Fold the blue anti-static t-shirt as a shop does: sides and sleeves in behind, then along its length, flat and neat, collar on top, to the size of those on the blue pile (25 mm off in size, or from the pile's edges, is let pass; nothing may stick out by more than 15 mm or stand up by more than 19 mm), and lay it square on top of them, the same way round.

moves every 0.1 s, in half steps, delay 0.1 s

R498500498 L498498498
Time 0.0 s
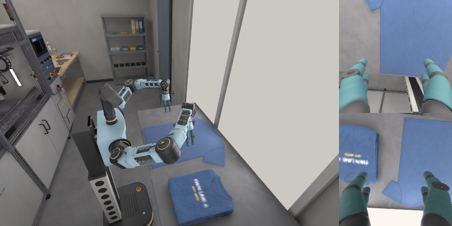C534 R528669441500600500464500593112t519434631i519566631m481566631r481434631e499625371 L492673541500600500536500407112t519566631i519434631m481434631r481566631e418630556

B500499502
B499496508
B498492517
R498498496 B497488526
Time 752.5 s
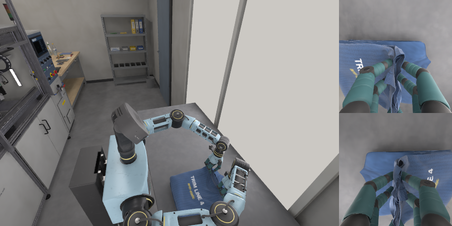C534 R579708368483598496404482477003t519495631i519515631m481512632r481492632e545642308 L569708408483598496596518523004t519509631i519489632m481490633r481509632e511635445

R510530502 L512530501
R508530502500500500500 L508530502500500502500
R506526502 L506526502
R506522502 L506522502
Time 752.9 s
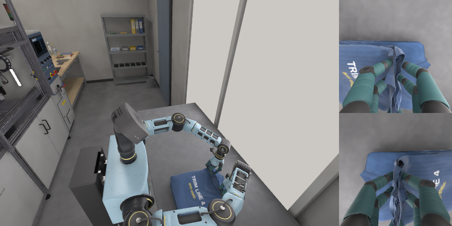C534 R581714369481598496405481477003t519495631i519515631m481512632r481492632e544645312 L571714408482598496595519523004t519509631i519489632m481490633r481509632e513639441

R504514500 L502514502
L500506500
hold
hold
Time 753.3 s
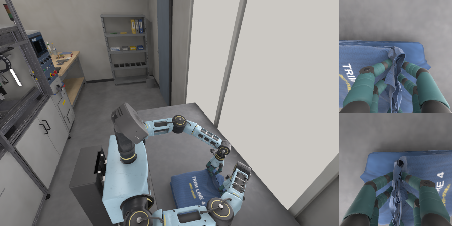C534 R582716369482598496405481477003t519495631i519515631m481512632r481492632e544647314 L572716409481598496595519523004t519509631i519489632m481490633r481509632e514641440

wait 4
R500500500 L500500500
R502502500500500502500 L504502502
R506504502 L506504502
R508506502 L508506502498500502500
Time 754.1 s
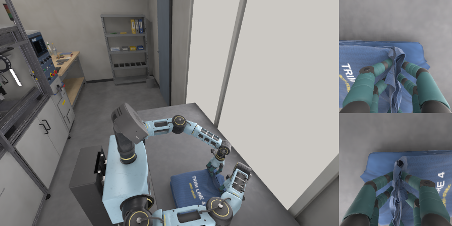C534 R582717369481598496405481477003t519495631i519515631m481512632r481492632e543647314 L573717409481598496595519523004t519509632i519489632m481490633r481509632e514642439

R510508502 L508508502
R510508502498500500500 L510508502
R510508502 L510508504
R508508502 L508510504
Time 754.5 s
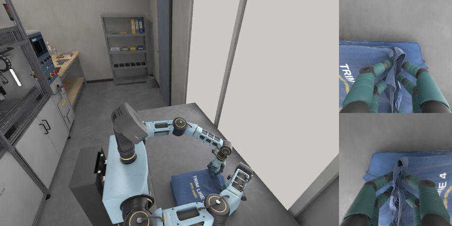C534 R585718370480598495405480477003t519495631i519515631m481512632r481492632e542649318 L575718409480598495595521523004t519509632i519489632m481490633r481509632e515644436

R508510502 L508510504
R506510502 L508510502
R506510502 L506510502
R506508500 L504510502
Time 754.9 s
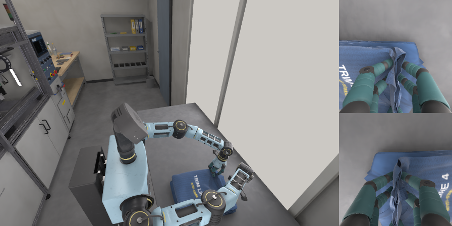C534 R586720370480598495405479477003t519495631i519515631m481512632r481492632e541650323 L576720410480598495595521523004t519509632i519490632m481490633r481509632e516646433

hold
hold
R500504500
hold
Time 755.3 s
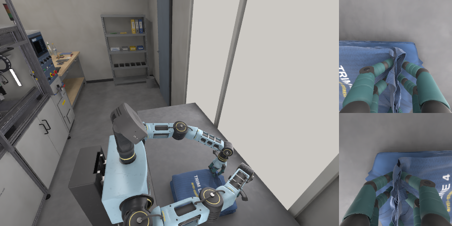C534 R587720370480598495405479477003t519495631i519515631m481512632r481491632e540651326 L577720410480598495595521523004t519510632i519490631m481490633r481509632e516647431

hold
hold
R498502498t500513493i500481491m500476487r500522487 Lt500484492i500522488m500525486r500476487
R498500498502500498500t500499498i500493496m500491494r500507494 L500498500t500497497i500507496m500509494r500492495
R498498498502500496500t500482500i500509500m500511498r500486499 L498498500502500498500t500514499i500488499m500488498r500513498
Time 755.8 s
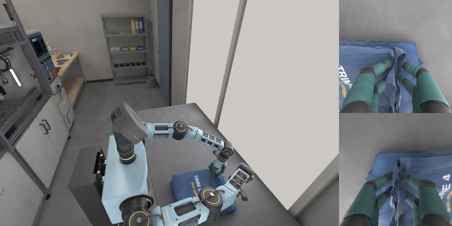C534 R587720370480598495405479477003t519495631i519515631m481512632r481491632e539651326 L577720410480598495595520523004t519510632i519490631m481490633r481509632e516647431

Rt500475500i500517501m500519499r500478499 L498496500502500496500t500521499i500480500m500480498r500522499
R496494498500500496500t500477500i500519502m500520500r500477500 L496494500t500521499i500478500m500478499r500523499
R494492498502500496500t500488500i500512501r500486500 L494492498500500496500t500511500i500485500m500486500r500514500
R492492498502500496500t500497500i500505500m500505500r500495500 L492492498500500496500t500502500i500494500m500495500r500505500
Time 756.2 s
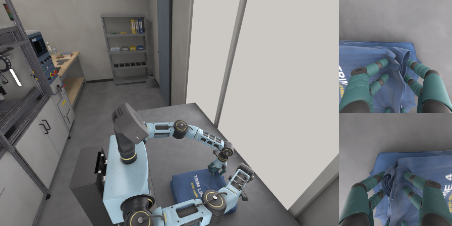C534 R587720370482598495405481477039t519471631i519527631m481527631r481473631e541650323 L577720410482598496595519523039t519529631i519474631m481474631r481526631e516646433

R494494498502500496500i500501500 L494494498500500496500i500499500
Rm500499500r500501500 L496496500502500496500t500499500i500502500m500502500r500498500
R496498498500500496500 Lt500496499i500508499m500507499r500492499
R496498498t500501500 L496498500502500496500t500492499i500513498m500513498r500487498
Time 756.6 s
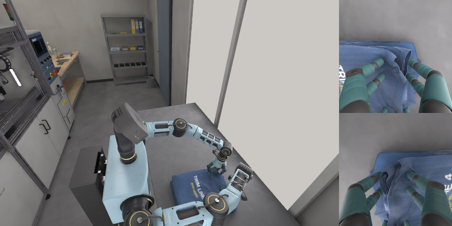C534 R587719370484599496404484476047t519468631i519531631m481532631r481468631e542649320 L577719410484599496596517523047t519531631i519468631m481469631r481531631e515644435

R496498498502500496500 Lt500494499i500509498m500509498r500491498
L496496500500500496500t500496500i500505499m500505499r500495499
R496496498502500496500 L496498498500500496500t500498500i500502500m500502500r500498500
Li500500501m500500501r500500501
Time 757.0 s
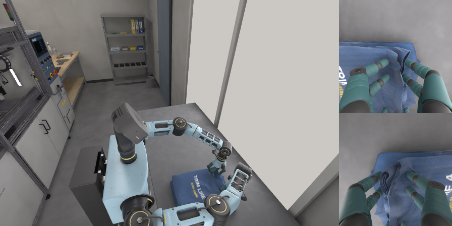C534 R587719370486599496404486476046t519469631i519531631m481532631r481469631e542649318 L577719410486599497596514523030t519525630i519479629m481479629r481521629e515644436

R496498498502500496500 L496498500502500496500i500499501
Lt500500501m500499501r500501501
Re500492500 L498496500500500496500i500499501
R498496498500500496500 L498498498500500496500
